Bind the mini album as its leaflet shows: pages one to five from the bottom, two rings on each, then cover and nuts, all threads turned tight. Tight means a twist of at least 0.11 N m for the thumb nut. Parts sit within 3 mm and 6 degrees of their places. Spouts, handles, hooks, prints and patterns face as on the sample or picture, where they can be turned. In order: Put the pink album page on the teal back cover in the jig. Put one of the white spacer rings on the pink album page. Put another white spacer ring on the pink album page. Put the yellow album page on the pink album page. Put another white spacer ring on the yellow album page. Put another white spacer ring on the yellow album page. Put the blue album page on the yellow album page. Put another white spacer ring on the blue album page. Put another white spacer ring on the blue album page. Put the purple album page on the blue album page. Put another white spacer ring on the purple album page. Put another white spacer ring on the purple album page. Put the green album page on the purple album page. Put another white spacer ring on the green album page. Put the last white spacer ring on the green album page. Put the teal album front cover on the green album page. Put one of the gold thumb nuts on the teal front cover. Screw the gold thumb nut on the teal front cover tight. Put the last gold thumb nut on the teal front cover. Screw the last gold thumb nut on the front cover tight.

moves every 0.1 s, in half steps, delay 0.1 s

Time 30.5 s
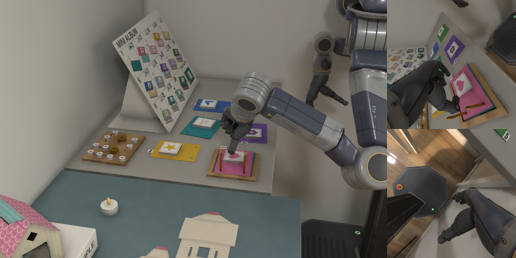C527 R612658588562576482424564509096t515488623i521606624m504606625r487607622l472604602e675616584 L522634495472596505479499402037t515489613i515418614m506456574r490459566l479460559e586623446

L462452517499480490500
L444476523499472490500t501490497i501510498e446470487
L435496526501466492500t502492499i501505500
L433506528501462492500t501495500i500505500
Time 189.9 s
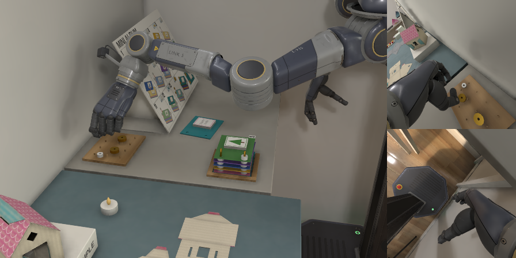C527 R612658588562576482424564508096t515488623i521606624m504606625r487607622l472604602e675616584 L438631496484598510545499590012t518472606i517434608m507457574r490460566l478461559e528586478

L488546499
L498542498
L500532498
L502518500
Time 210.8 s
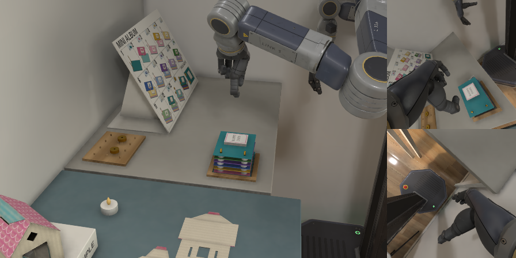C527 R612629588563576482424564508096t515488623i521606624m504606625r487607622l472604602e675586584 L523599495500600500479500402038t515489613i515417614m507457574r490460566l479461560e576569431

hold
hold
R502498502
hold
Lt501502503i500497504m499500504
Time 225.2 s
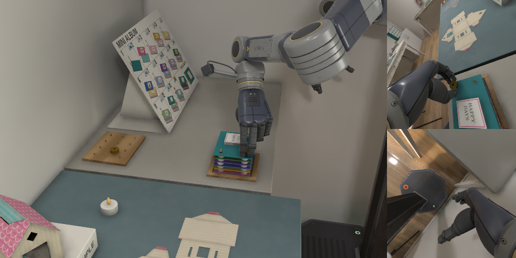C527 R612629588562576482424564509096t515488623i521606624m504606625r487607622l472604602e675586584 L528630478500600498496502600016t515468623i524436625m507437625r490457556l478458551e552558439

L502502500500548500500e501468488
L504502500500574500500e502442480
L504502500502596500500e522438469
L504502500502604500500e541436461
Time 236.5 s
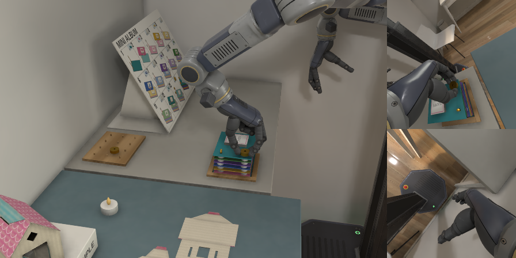C527 R612629588562576483424564508096t515488623i521606624m504606625r487607622l472604602e675586584 L527631477502600500403502523016t515468624i523437625m506437625r490456556l478458551e540532447

L503498506500584502500e486502518
L503498506500562502500t500489497i499506498m500505498
L504498503500534500500t500496499i500502499m500502499
Lt500501500i500499500m500499500
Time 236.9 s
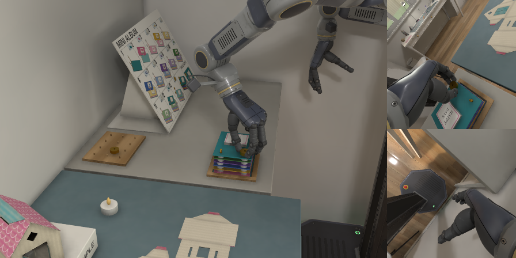C527 R612629588562576482424564508096t515488623i521606624m504606625r487607622l472604602e675587584 L527630477501600498430502572016t514468624i523437625m506437625r490456556l478458551e537531451

Lt500502500i500498500m500498500
Lt500503500i500497500m500497500
Lt500504500i500496500m500496500
hold
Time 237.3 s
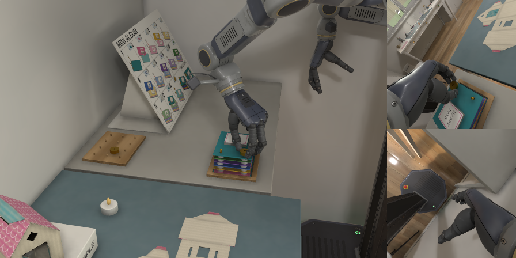C527 R612629588562576482424564509096t515488623i521606624m504606625r487607622l472604602e675587584 L527630477502600498432502573022t514471624i524434625m506434625r490456556l478458551e537531451

L502500502t500503500i500497500r500502502l500501502
Lm500499500r500501503l500501503
Lt501502500m501499500r500502507l501502505
L502498502500496500500r500500505l501501503
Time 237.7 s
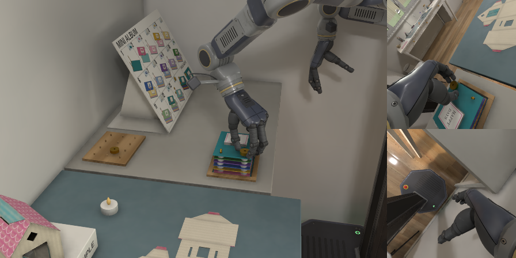C527 R612629588562576482424564508096t515488623i521606624m504606625r487607622l472604602e675587584 L527630478502600498431502573028t514474624i524431625m506431625r490458558l478459553e537531451

L502496500500476500500r500501503l501502504
L500496500500452500500r500500502
L500496500500426500500r500500502l501501503
L502498500500406502500r500500502
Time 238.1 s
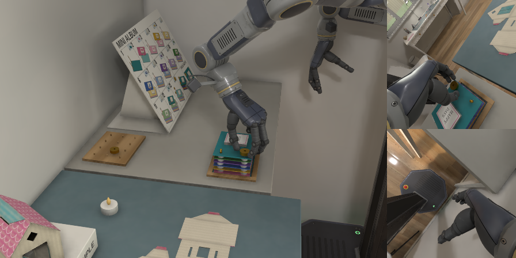C527 R612629588562576482424564508096t515488623i521606624m504606625r487607622l472604602e675587584 L527630478502600499415502553030t515475624i524431625m506431625r490459563l478461558e540533447

L502500498500398502500r500500502
L502500498500396500500l500500501
L502498500500396500500r500501501
L504498500500396500500r500501501
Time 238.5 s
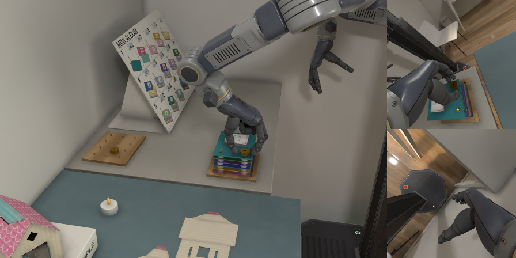C527 R612629588562576482424564509096t515488623i521606624m504606625r487607622l472604602e675587584 L527630477502600500403502477030t515475624i524431625m506431625r490459565l479461559e550537437

L504498500500398502500
L504498500500398502500
L504498500500398500500
L504498501500398500500
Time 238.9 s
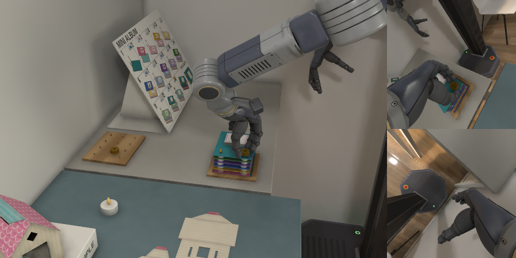C527 R612629588562576482424564509096t515488623i521606624m504606625r487607622l472604602e674587584 L527630477501600501448502415030t515475624i524431625m506431625r490460566l479461560e568538426

L504498501500396502500
L504498501500396502500
L504498501500398502500
L502498502500398502500
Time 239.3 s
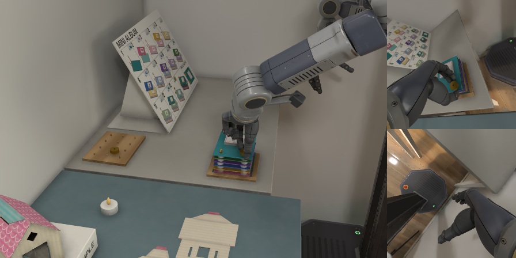C527 R612629588562576483424564509096t515488623i521606624m504606625r487607622l472604602e674587584 L528630477500600501524501403030t515475624i524431625m506431625r490460566l479461560e586532420

L502498504500404500500
L501498506500410500500
L497496504500426502500e439444526
L496498500500446502500e469484512
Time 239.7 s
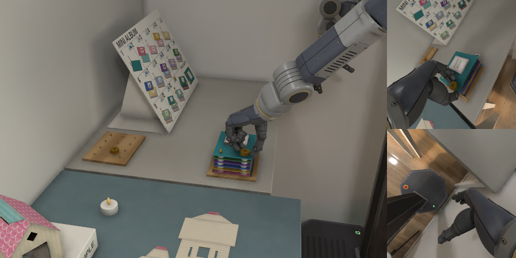C527 R612629588562576483424564509096t515488623i521606624m504606625r487607622l472604602e675587584 L528630478499600502581502441030t515475624i524431625m506431625r490460566l479461560e580518424

L502500498498458502500e490506501
L504500500498462500500e494514499
L502498502500462500500
L498498502500454502500e509540489
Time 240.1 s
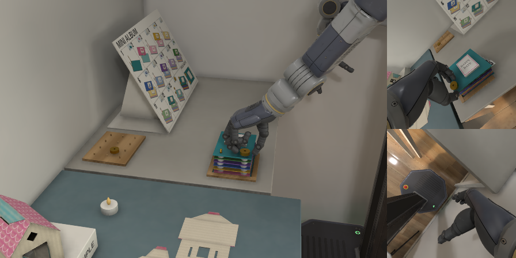C527 R612629588562576483424564509096t515488623i521606624m504606625r487607622l472604602e675587584 L528630477498600501596502471030t515475624i524431625m506431625r490460566l479461560e578520424

L497498504498430502500e514582482
L500500504500408500500
L502500502500398498500
L500498502498396498500e455630524
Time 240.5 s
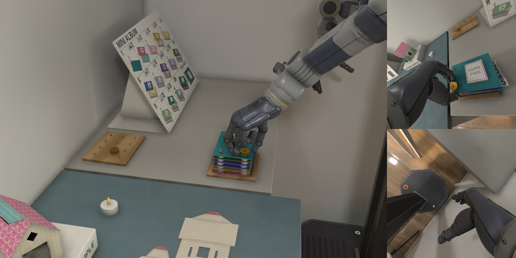C527 R612629588562576482424564509096t515488623i521606624m504606625r487607622l472604602e675587584 L528630477498600500596502528030t515475624i524431625m507431625r490460566l479461560e578542422

L498500502498396500500
L498500502498394500500e446616555
L500500502498394500500e451600562
L498498502498402500500e459576560
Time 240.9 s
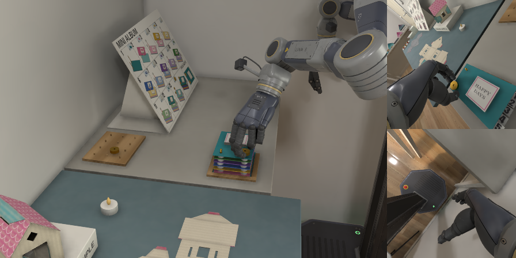C527 R612629588562576482424564509096t515488623i521606624m504606625r487607622l472604602e675586584 L528630478499600499547501588030t515475624i524431625m507431625r490460566l479461560e568568433

L498498502498420500500e446518539
L500498502498442500500e444478521
L500498500498470500500e467478508
hold
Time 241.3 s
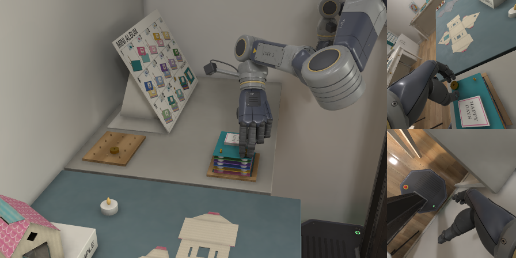C527 R612629588563576482424564508096t515488623i521606624m504606625r487607622l472604602e675587584 L528630478500600498495502600030t515475624i524431625m507431625r490460566l479461560e558568439

hold
L500502500
L500504500t500497500i500504500m500504500
Lt500496500m500505500
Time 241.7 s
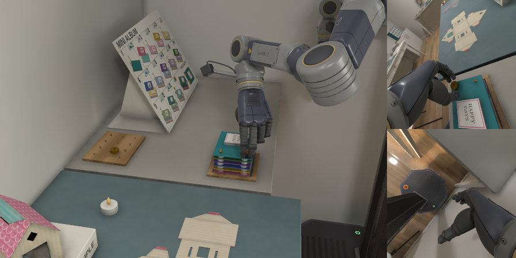C527 R612629588562576482424564509096t515488623i521606624m504606625r487607622l472604602e674587584 L527630478500600498494502600030t515475624i524431625m507431625r490460566l479461560e558568439

Li500505500
Lt500497500i500505500m500505500
Lt500497500m499500500
Li500499500m500499500
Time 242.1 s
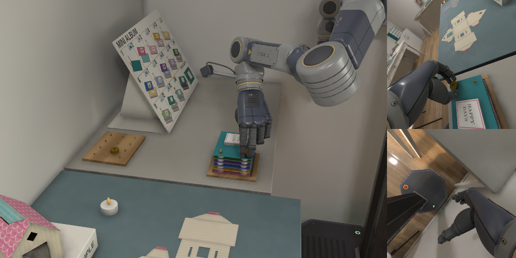C527 R612629588562576482424564509096t515488623i521606624m504606625r487607622l472604602e674587584 L527630478501600498494502600020t515471624i524436626m506436625r490460566l479461560e558568439

Lt500499500i500502500m500502500
Lt500493498i499505498m500506498r500500498l500499499
Lt501487496i499509497m500509497r500500497l501500497
Lt501490497i499506498m500506498
L502500500500504500500t501489497r500500497l501499497
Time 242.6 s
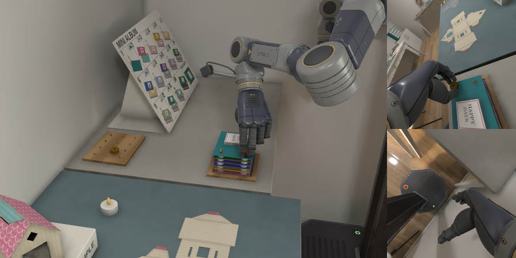C527 R612629588562576482424564509096t515488623i521606624m504606625r487607622l472604602e674587584 L527630478501600498494502600017t515470624i524438625m506438625r490460564l479461558e558568439

L502500500500524500500i499505499r500500497l501499497
L502500500500548502500e503460477
L502502500500574502500r500500497l500500498
L502502500500594500500e511416462
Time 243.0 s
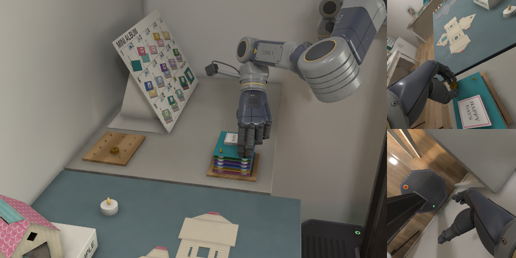C527 R612629588562576482424564508096t515488623i521606624m504606625r487607622l472604602e674587584 L527630478499600498520502598017t516470624i524438625m506438625r490460561l479460555e559560435

L502500500500602500500m500505498r500499497l500500498
L502500498500604500500t501487496i499506498m500506497l500499498
L502502498502604500500t501485496i499507498m500507498e583420451
L502502500502604500500t500484495r499499498l500499499e611442452
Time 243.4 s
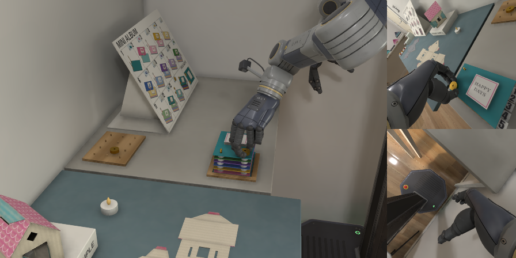C527 R612629588562576482424564508096t515488623i521606624m504606625r487607622l472604602e674587584 L527631477498600499583502556016t516470624i524438625m506438625r490459558l479460552e569540425

L502500500500604500500l500499499e591430471
L500500498500604502500m499507497
L500502498500604502500
L500502498500604500500i498508498r500498499
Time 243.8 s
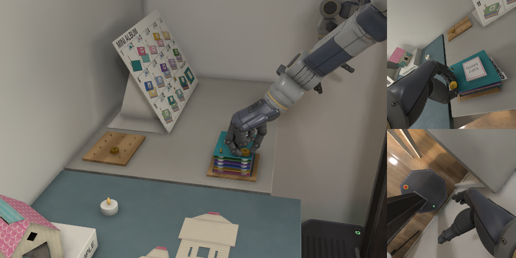C527 R612629588562576482424564509096t515488623i521606624m504606625r487607622l472604602e674587584 L528631477498600500598502480016t516469624i524438625m506438625r490458556l478458551e583525422

L498500498500604500500
L498500498502604500500e490504501
L498502498502604500500
L498502498500604500500
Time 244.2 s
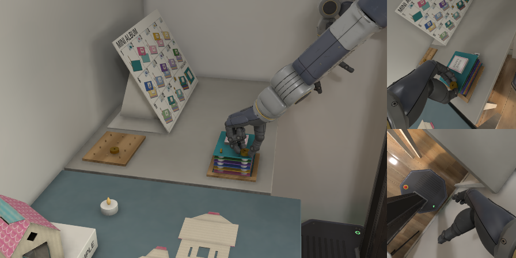C527 R612629588562576482424564509096t515488623i521606624m504606625r487607622l472604602e674587584 L528631477499600502554502416016t516468623i524438626m505438625r490457556l478458551e580523423

L496500500500604500500e445532511
L496502500500602500500e434538518
L496502500500602500500
L496500502500604500500t500487496e425538531
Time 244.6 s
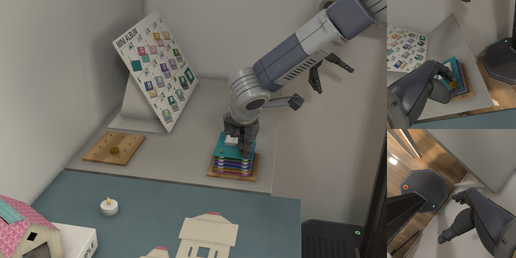C527 R612629588562576482424564509096t515488623i521606624m504606625r487607622l472604602e675587584 L528631477500600502479502402016t516468623i524438626m505438625r490457556l478458551e566529427

L497502504500604500500
L497502504500604500500
L497502504498604500500
L497502506498604500500
